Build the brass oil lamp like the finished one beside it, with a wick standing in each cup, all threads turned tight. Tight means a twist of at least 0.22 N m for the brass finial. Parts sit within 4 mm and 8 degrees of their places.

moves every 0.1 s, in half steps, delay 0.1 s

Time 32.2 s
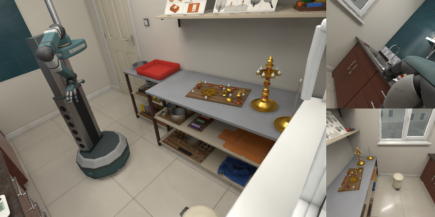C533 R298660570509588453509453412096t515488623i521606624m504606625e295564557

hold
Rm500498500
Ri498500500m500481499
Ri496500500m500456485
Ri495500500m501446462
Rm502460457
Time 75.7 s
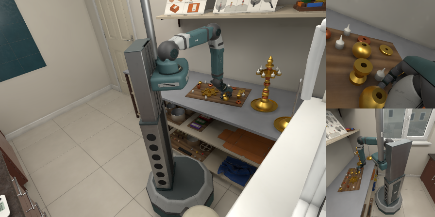C533 R589709592493597523595500530032t515512624i515573625m506544570e559571562

hold
Rm500500497
R499502498
R499494498m500500497
R499478498
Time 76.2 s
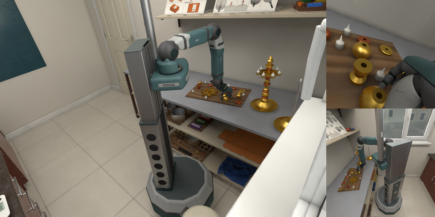C533 R589709592493597523595500530032t515512624i515573625m506544566e559571562

R500456497m500501498
R504436489500502500500
R511422474500506500500
R521418455500512500500
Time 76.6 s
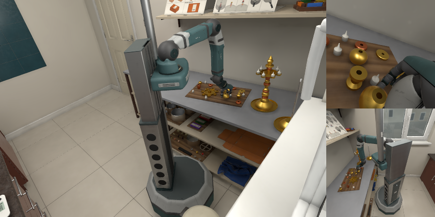C533 R590696589493597523596500528032t515512624i515573625m506545563e558559559

R530428433500516500500
R535438419500520500500
R536442414500522500500
R536442414500522500500
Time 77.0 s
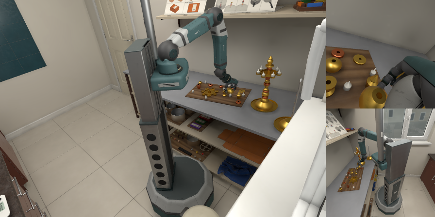C533 R598682574497597524599500514032t515512624i515573625m506545563e560545548

R536442414498520501500
R538442413498520501500
R540444413500522500500
R540444413500522500500
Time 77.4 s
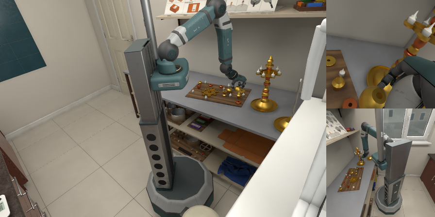C533 R605671558500597524600500501032t515512624i515573625m506545563e559533534

R542444415500520500500
R544444415500520500500
R547444416500520500500
R549442414500518500500
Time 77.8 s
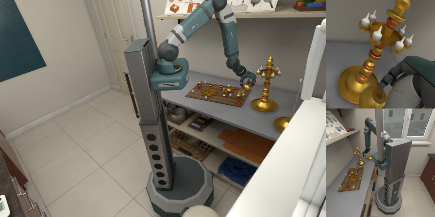C533 R616658539504597525599500483032t515512624i515573625m506545563e556524523

R550444416497518500500
R551444418499516498500
R551444420500516500500t502512499m500500499
R553444421500516500500
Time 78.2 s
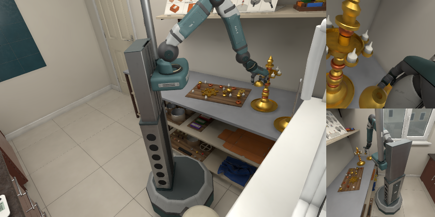C533 R625647524507597523596500472032t515512624i515573625m506545563e552519514

R555444420500516500500
R553446421500514500500
R553446421500514500500
R550448423499512498500
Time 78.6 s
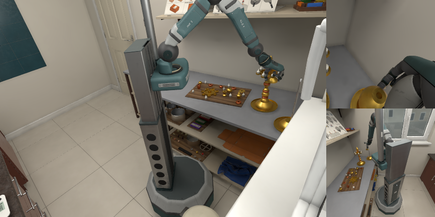C533 R637636507509597523592501461032t516512624i515573625m506545562e550517507

R545452430499510498500
R537460443500508500500
R526472461500506500500
R513484478
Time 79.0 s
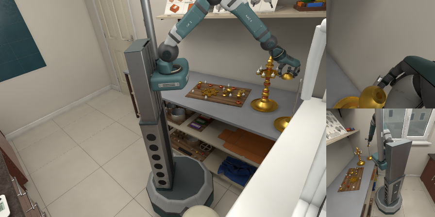C533 R647627494510597522589501455032t516512624i515573625m506545562e549517503

R504492489
hold
hold
hold
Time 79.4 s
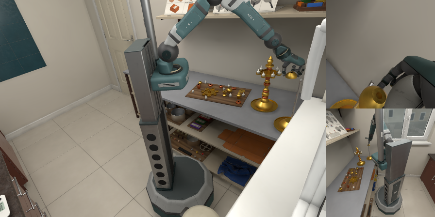C533 R648625492511597521589500454032t516512624i515573625m506545562e549517502

R513500498
R526502495
R542504494
R553506491
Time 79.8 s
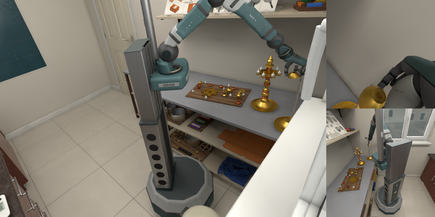C533 R653626492511597521589500454032t516512624i515573625m506545562e553520502

R547504490
R532502493
R515502497
R504506499
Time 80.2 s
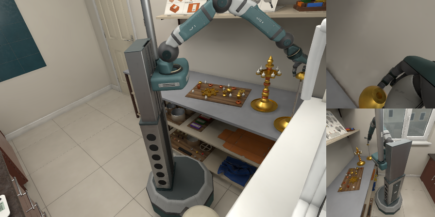C533 R661627490511597521589501454032t516512624i515573625m506545562e557526501

R502508499
R499510498
R499510498
R500510500
